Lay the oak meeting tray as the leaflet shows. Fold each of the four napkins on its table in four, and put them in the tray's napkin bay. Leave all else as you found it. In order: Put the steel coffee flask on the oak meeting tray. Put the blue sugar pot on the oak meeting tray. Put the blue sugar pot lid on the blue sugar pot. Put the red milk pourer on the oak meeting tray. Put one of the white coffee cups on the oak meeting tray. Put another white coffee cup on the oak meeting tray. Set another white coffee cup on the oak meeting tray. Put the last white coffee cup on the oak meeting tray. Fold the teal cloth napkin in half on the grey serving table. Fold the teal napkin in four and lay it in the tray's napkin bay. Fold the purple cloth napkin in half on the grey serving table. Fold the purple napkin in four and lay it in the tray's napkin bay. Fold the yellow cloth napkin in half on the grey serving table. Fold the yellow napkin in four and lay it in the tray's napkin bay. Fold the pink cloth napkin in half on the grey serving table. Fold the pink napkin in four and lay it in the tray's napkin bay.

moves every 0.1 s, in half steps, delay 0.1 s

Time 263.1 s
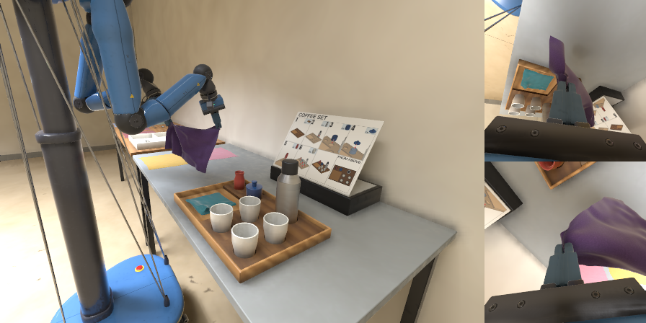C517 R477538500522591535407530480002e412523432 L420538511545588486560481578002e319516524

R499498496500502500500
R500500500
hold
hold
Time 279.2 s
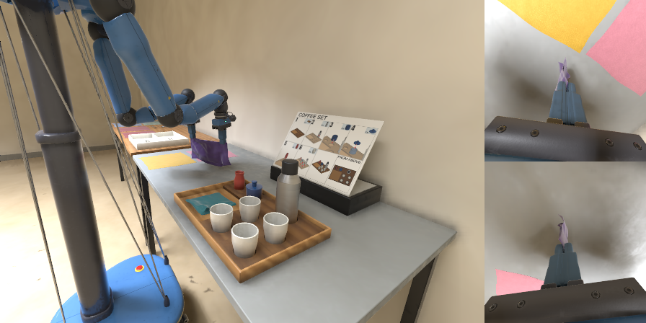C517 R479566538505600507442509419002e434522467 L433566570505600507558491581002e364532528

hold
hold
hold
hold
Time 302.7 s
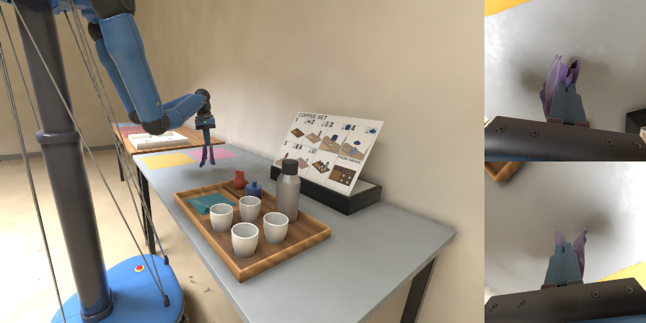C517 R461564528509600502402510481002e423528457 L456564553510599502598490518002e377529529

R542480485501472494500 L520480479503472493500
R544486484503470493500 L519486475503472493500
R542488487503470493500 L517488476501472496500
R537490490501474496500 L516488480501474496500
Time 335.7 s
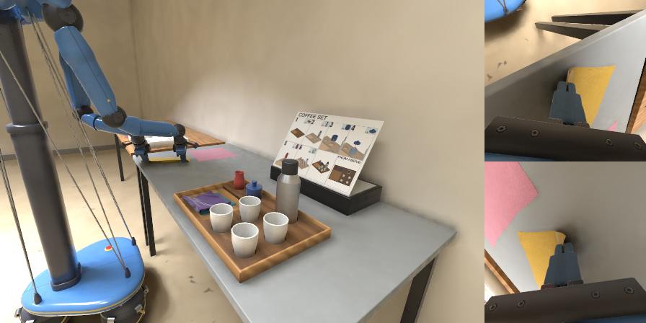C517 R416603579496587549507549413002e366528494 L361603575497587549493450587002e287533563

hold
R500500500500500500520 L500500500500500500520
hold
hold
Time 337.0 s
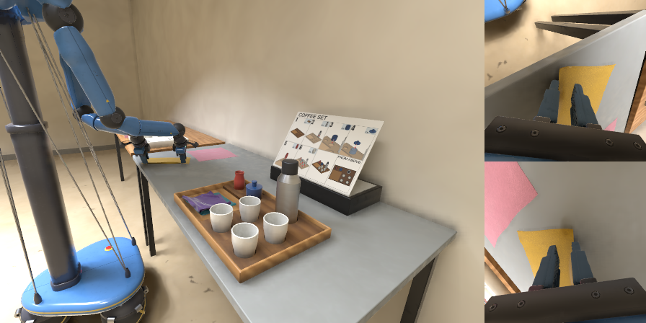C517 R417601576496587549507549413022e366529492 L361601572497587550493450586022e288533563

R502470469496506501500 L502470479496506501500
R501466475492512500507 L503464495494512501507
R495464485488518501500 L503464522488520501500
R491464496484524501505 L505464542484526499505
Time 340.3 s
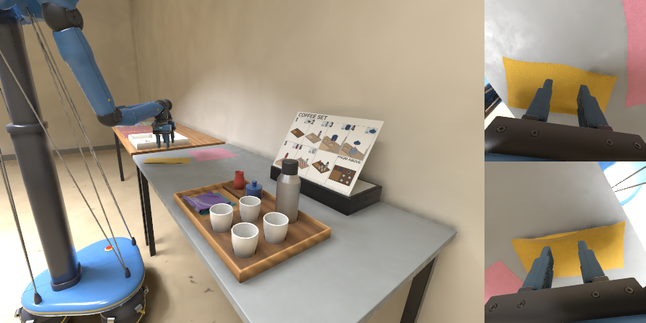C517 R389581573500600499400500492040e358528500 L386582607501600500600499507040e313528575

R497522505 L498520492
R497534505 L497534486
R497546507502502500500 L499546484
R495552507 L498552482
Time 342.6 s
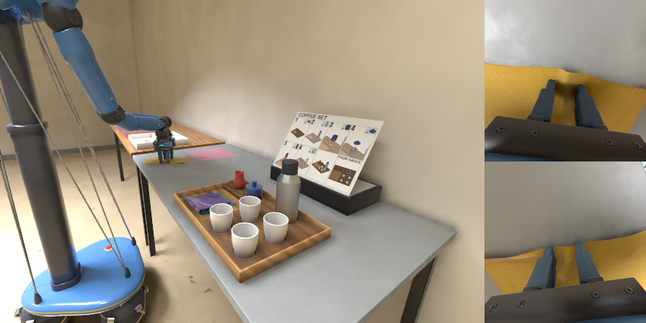C517 R388607576500600500400500492032e359526504 L386607601500600500600500507032e313529573

R500504500498500500492 L500504500500500500492
hold
R500504500500500500500
hold
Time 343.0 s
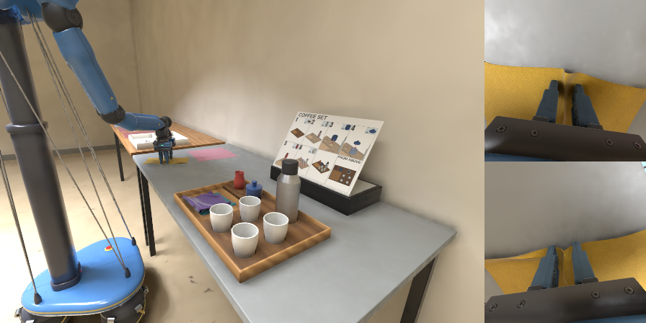C517 R388607576500600500400500492024e359526505 L386607601500600501600500507024e313529573

hold
R502504498500500500493 L500504500498500500493
hold
hold
R500504500
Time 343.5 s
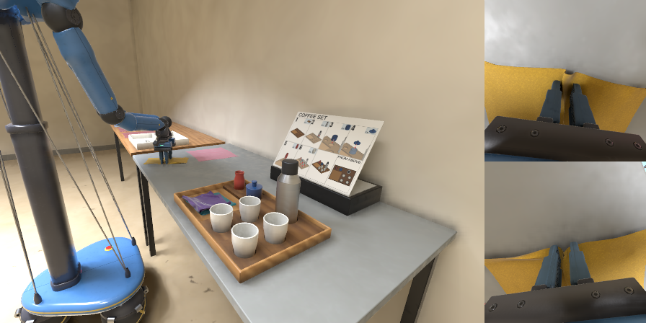C517 R388607576500600500400500492017e359526504 L386607601500600500600500507017e314529573

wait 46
R500504498500500500495 L500504500500500500495
hold
L500504500500500500495
R502504500498500500497
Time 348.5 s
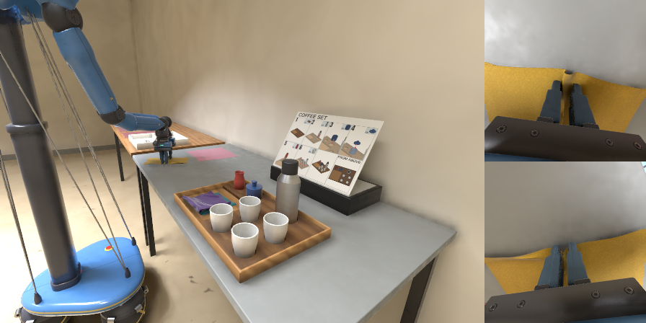C517 R387607576500600500400500492013e359526504 L386607601500600500600500507014e313529573

L500504500500500500497
hold
hold
L500504500500500500494
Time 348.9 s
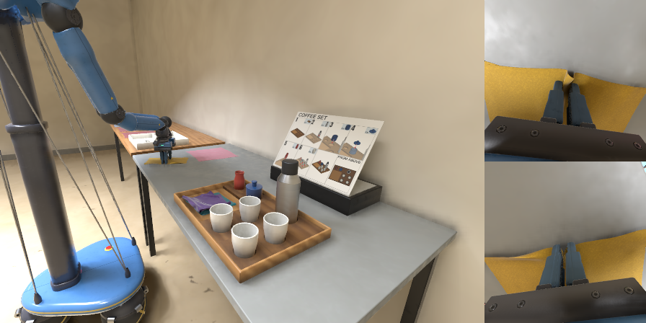C517 R388607576500600500400500492010e359526505 L386607601501600500600499507010e313529573

R500504498500500500497 L500504500500500500497
R500504500500500500506
hold
hold
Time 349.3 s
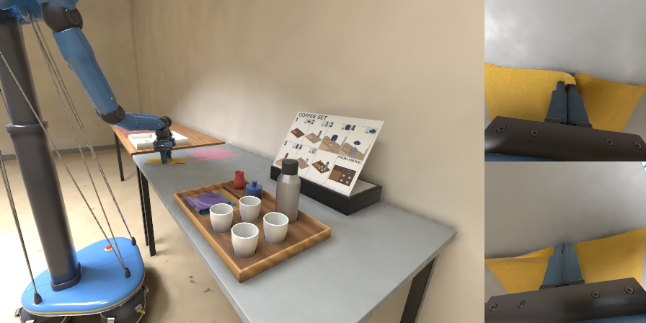C517 R388607576500600500400500492004e359526505 L386606601501600501600499507007e313529573

R500504498500500500495
hold
hold
hold
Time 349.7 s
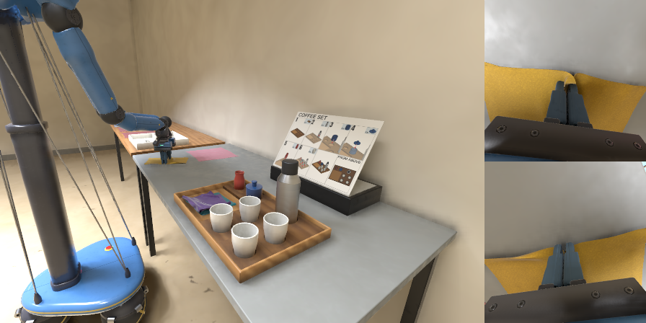C517 R388607576500600500400500492006e359526504 L386606601501600501600499507007e313529573

hold
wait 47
L498498500498500500505
L498494500498500500517
L502496502
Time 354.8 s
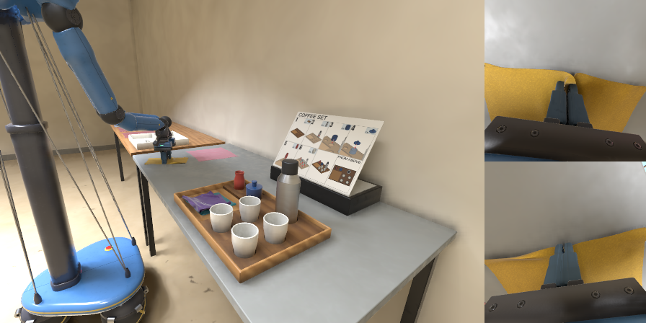C517 R388607576500600500400500492002e359526504 L386606601501600500600499507006e313529573

L506498501
L506498501
hold
L500506500
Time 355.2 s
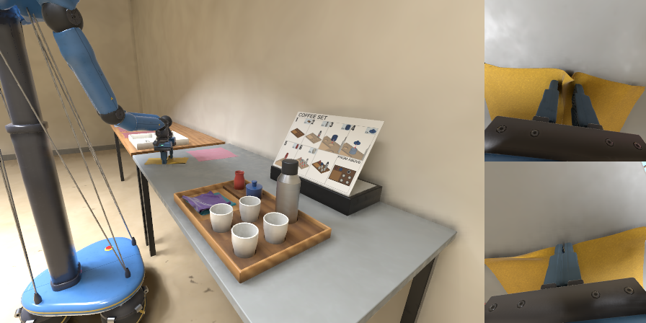C517 R388607576500600500400500492002e359526504 L387606601501600500600499507024e314528573

L500510500
L500508500
L500504500
hold
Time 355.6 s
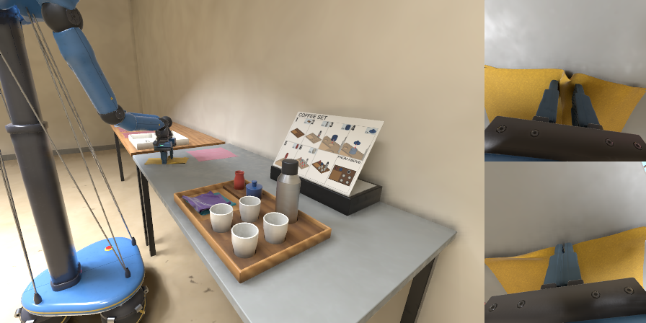C517 R388607576500600500400500492002e359526504 L387607601501600500600499507024e314528573

hold
L500504500500500500490
hold
hold
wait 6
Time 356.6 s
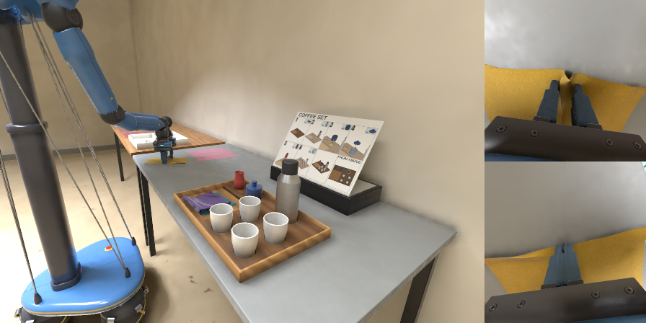C517 R388607576500600500400500492002e359526504 L387607601501600500600499507014e314528573

L498504500500500500497
hold
hold
L500504500500500500494
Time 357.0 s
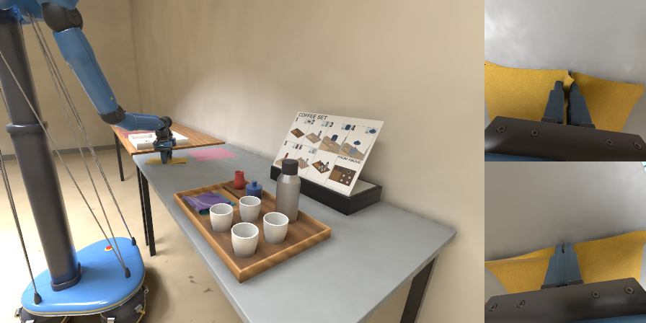C517 R388607576500600500400500492002e359526504 L387607601501600500600499507011e314528573

L500504500500500500494
hold
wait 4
R500496498 L500496500
R500488498 L500488500
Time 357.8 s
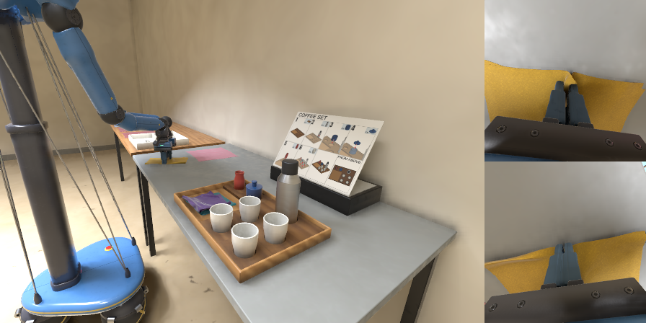C517 R387606576500600500400500492002e359526504 L387606601501600500600499507008e314528573

R502482502 L500482500
R500478500 L498478500
R500476500 L498476500
R500476498 L500478498
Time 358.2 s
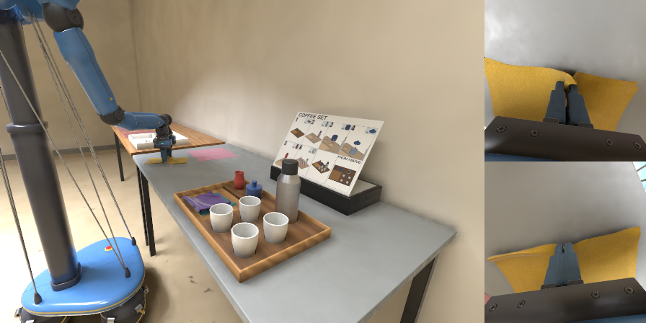C517 R388602576500600500400500492002e359527503 L387602601501600500600499507008e313529573

R500480500 L500480498
R500484500 L500484500
R500490500 L498492500
L500496500
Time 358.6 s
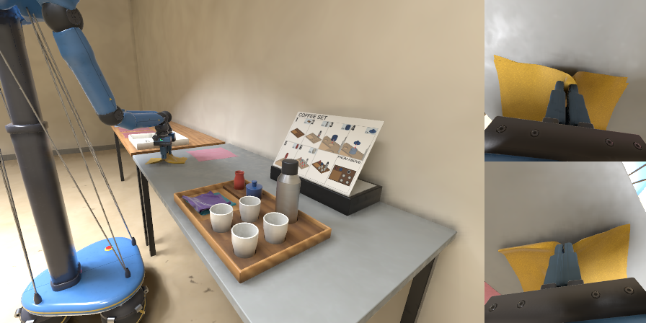C517 R388598576500600500400500492002e359527502 L387598601501600500600499507008e312529573

hold
L500500500
hold
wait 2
R500492500 L500492500
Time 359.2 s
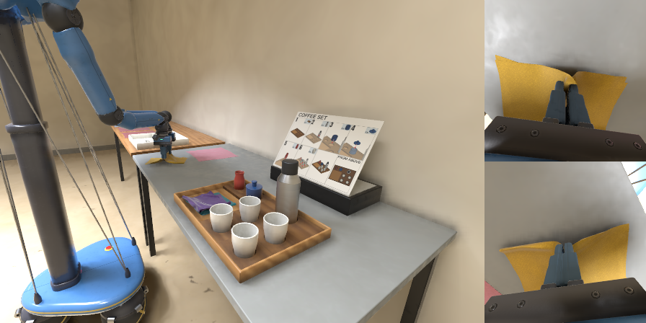C517 R388598576500600500400500492002e359527502 L387598601501600500600499507008e312529573

R500484500 L500484500
R500478500 L500476500
R500472500 L500472500
R498470500 L500470498
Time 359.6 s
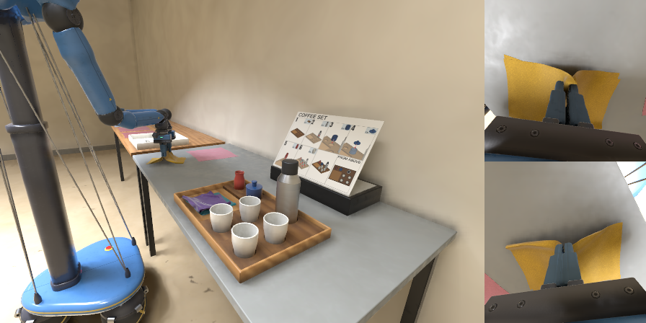C517 R388594576500600500400500492002e358527502 L387594601501600500600499507008e312529572

R498470500 L500470500
R500470500 L500470500
R500472500 L500472500
R500476500 L500476500
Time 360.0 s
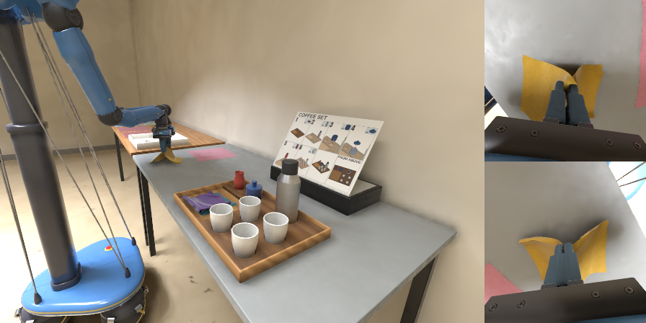C517 R388587576500600500400500492002e358527502 L387587601501600500600499507008e312529572

R500482500 L500482500
R500490500 L500490500
hold
hold
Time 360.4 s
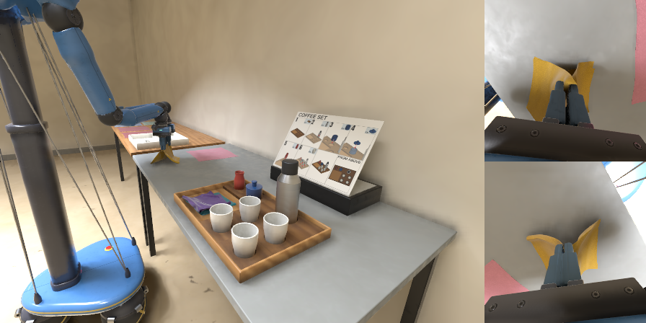C517 R388585576500600500400500492002e358527502 L387585601501600500600499507008e312529572

hold
R500508500 L500508500
R500518498 L500518500
R500528498 L500526500
R500534500 L500532500
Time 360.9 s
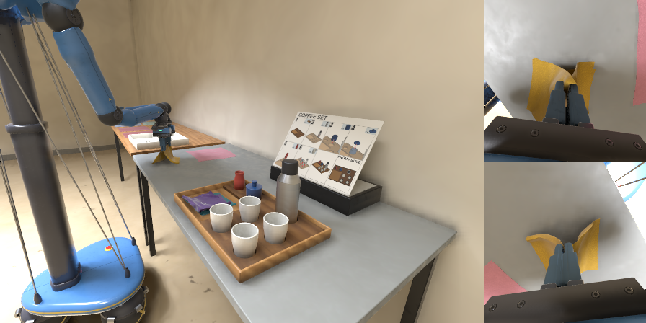C517 R388587576500600500400500492002e358527502 L387587601501600500600499507008e312529572

R500534500 L500534500
R500534500 L500534500
R500534500 L500534500
R500534500 L500534498
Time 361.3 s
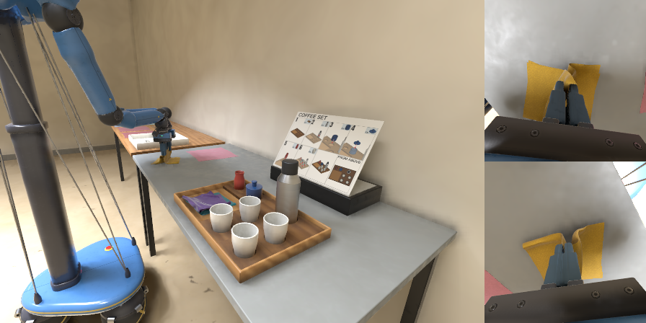C517 R388594576500600500400500492002e358527502 L387594601501600500600499507008e312529572

R500534500 L500534498
R500532500 L498534500
R500526500 L498528500
R500520500 L500522500
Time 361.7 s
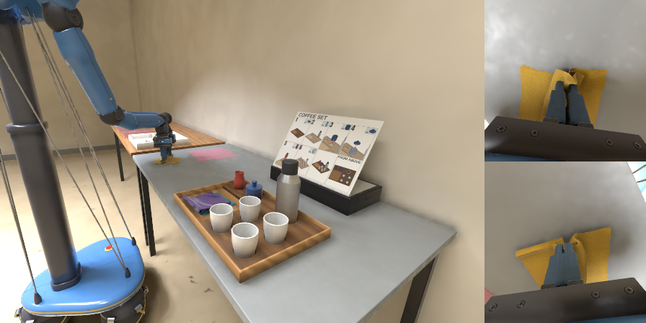C517 R388602576500600500400500492002e359527503 L387602601501600500600499507008e313529573

R500512498
L500502500
hold
R500500500
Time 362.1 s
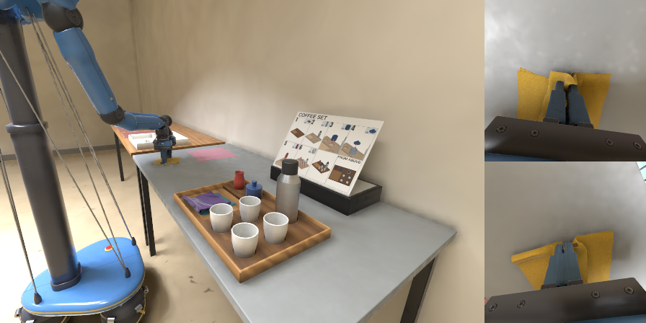C517 R388605576500600500400500492002e359526504 L387605601501600500600499507008e313529573

hold
R500494500 L500494500
R500486500 L500488500
R500480500 L500480500
R500478500 L500478500
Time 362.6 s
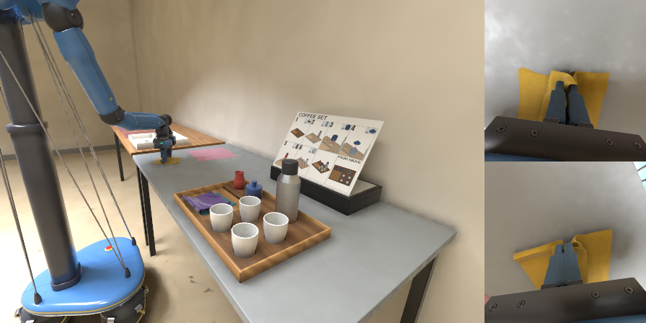C517 R388602576500600500400500492002e359527503 L387602601501600500600499507008e313529573

R500480500 L500480498
R500484500 L498484498500500500514
hold
L500498500
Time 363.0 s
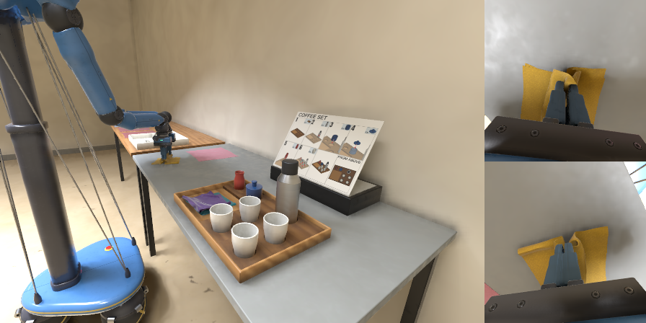C517 R388599576500600500400500492002e359527503 L386599601501600500600499507008e312529572

hold
hold
hold
L500500500500500500514
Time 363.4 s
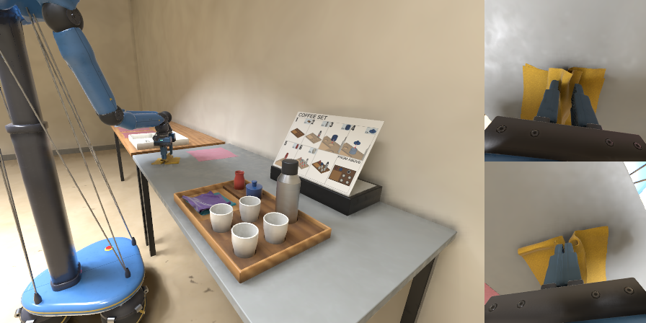C517 R388599576500600500400500492002e359527503 L387599601501600500600499507022e312529572

hold
hold
hold
L500500500500500500510
hold
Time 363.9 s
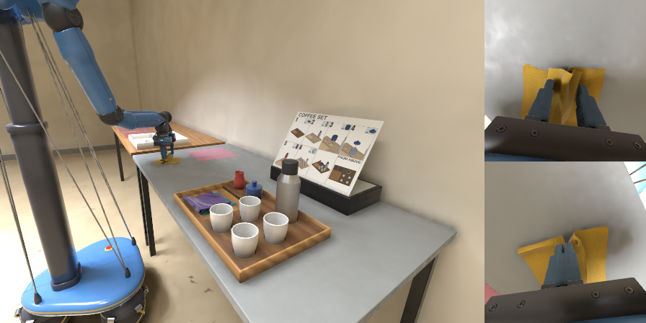C517 R388599576500600500400500492002e359527503 L387599601501600500600499507036e312529573

hold
hold
L494498499500500500516
L490500500
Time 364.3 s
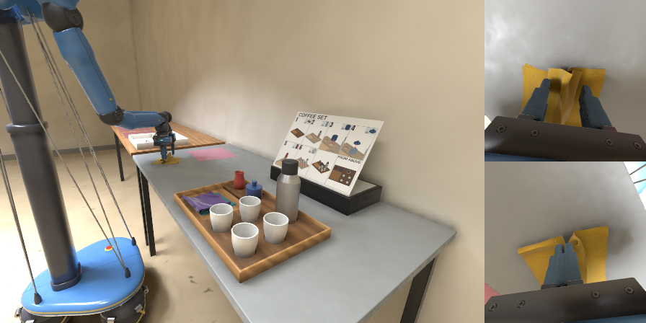C517 R388599576500600500400500492002e359527503 L387599601501600500600499507053e312529573

L494504499
L498506500
L500514500
L500520500
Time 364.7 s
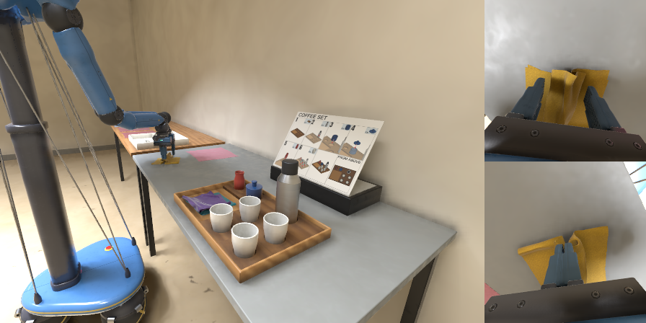C517 R388599576500600500400500492002e359527503 L385600601501600500600499507062e311529572

L500520500
L500518500500500500497
hold
L500502498
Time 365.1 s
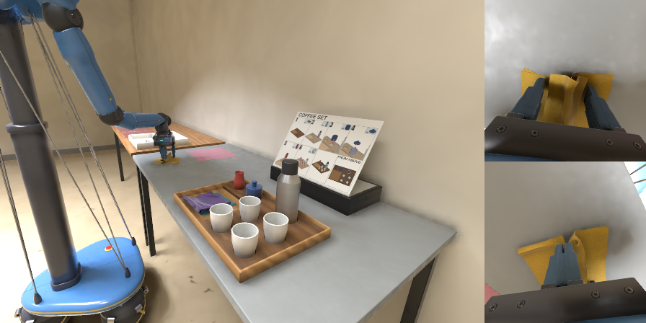C517 R388599576500600500400500492002e359527503 L385605601501600500600499507059e312529573

hold
L500500500500500500489
L500500500
hold
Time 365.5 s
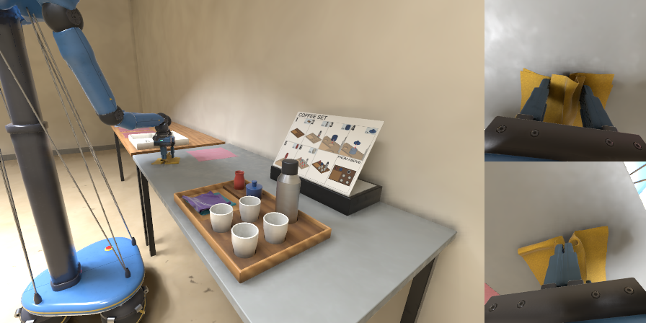C517 R388599576500600500400500492002e359527503 L385605601501600500600499507048e312529573

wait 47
L500500500500500500490
L500500500500500500490
L500498500500500500490
L500498500500500500496
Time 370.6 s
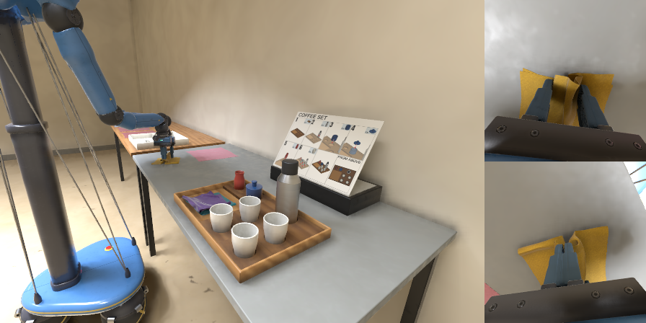C517 R388599576500600500400500492002e359527503 L385605601501600500600499507038e312529573

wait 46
L500500500500500500490
L500500500500500500490
L500500500500500500490
hold
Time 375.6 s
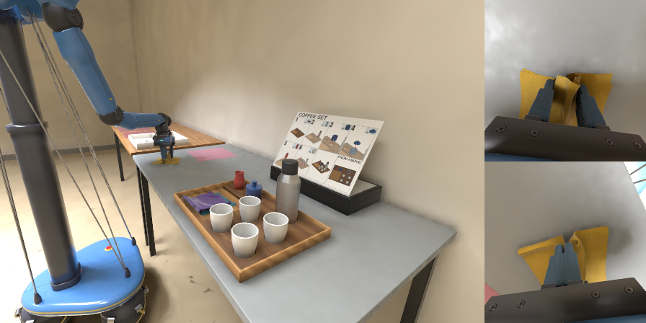C517 R388599576500600500400500492002e359527503 L385605601501600500600499507032e312529573

L498500500500500500497
hold
hold
hold
hold
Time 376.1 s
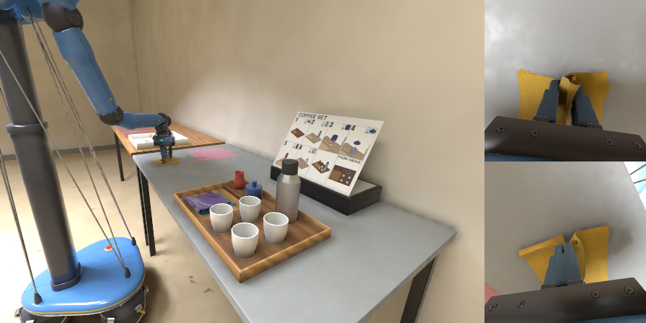C517 R388599576500600500400500492002e359527503 L385605601501600500600499507023e312529573

hold
L500498498500500500490
hold
L500500500
hold
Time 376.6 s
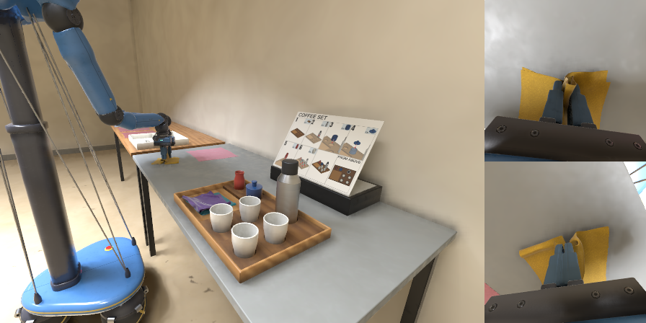C517 R388599576500600500400500492002e359527503 L385605601501600500600499507013e312529573

L500500500500500500493
L500500500500500500493
hold
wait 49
R498490500 L500490500
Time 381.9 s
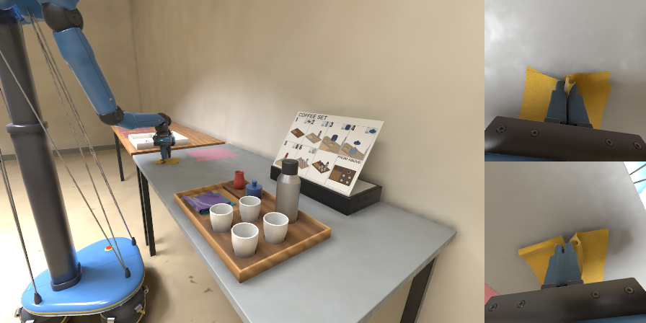C517 R388599576500600500400500492002e359527503 L385605601501600500600499507007e312529573

R498480500 L500480500
R500470498 L500470500
R500462498 L500462498
R500458500 L500458500
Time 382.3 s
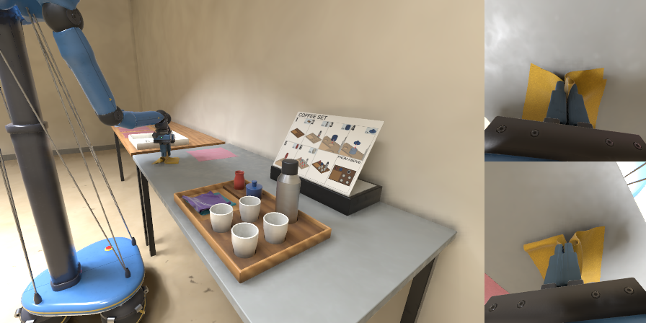C517 R388594576500600500400500492002e358527502 L385600601501600500600499507007e311529572

R500458500 L500458500
R500460500 L500458500
R500462500 L500460500
R500468500 L500468500
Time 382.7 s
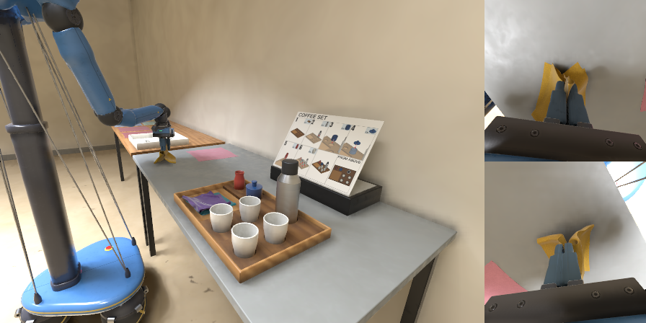C517 R388585576500600500400500492002e358527502 L385591601501600500600499507007e310530572

R500476500 L500478500
R500488500 L500488500
hold
hold
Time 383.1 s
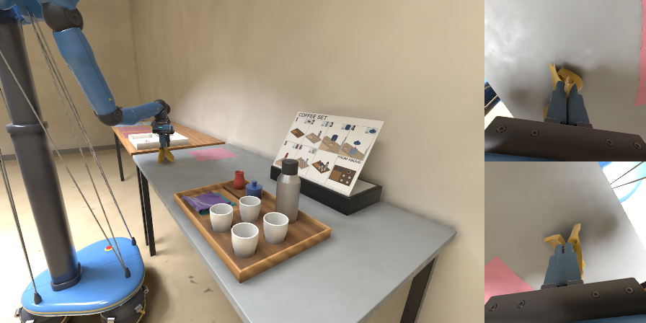C517 R388581576500600500400500492002e358527502 L385587601501600500600499507007e310530572

hold
hold
hold
hold
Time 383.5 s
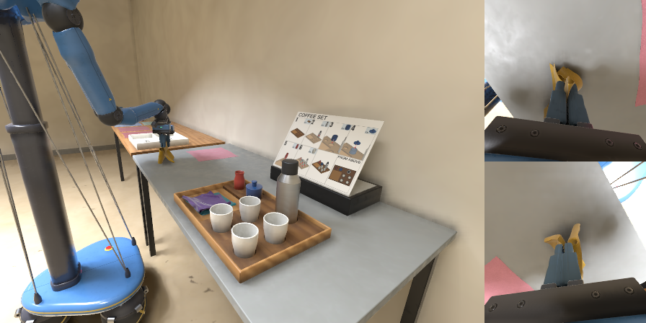C517 R388581576500600500400500492002e358527502 L385587601501600500600499507007e310529572

R500490500 L500490500
R500480500 L500480500
R500470500 L500470500
R500462500 L500462498
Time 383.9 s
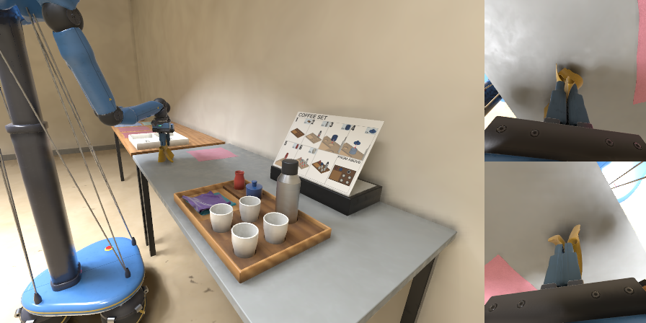C517 R388578576500600500400500492002e358527502 L385584601501600500600499507007e311529572

R500458500 L500458498
R502458498 L500458498
R509460494500494498500 L505460495500496498500
R518464490499488496500 L510464490499490496500
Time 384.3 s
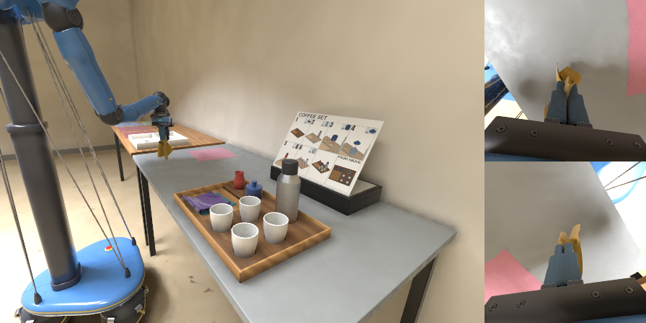C517 R388569576500600500400500492002e359527503 L385575601501600500600499508007e311529572

R533472483500482492500 L516472478501480494500
R548478475502474489500 L524480470502472491500
R553482472502470489500 L525484466502470491500
R553484472502470489500 L527482465502470489500
